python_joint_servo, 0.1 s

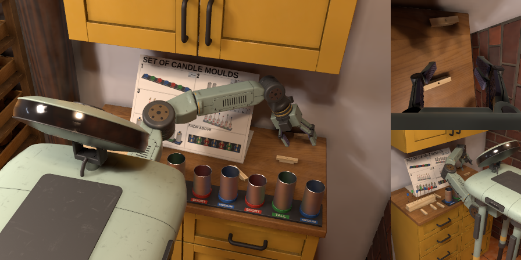R joints -3 112 94 66 64 64 -56, 797 -439 64, 17 -49 -86, -15 -87 47, 84. Torso joints 612. Camera -478 -339 1017, 78 16 -60, 22 -97 3
arm.servo_j([-0.057, 1.952, 1.649, 1.152, 1.113, 1.119, -0.973])
arm.gripper.move(0.084)
torso.move(0.612)

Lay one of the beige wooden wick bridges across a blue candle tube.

arm.servo_j([0.055, 1.975, 1.717, 1.062, 1.269, 1.159, -1.102])
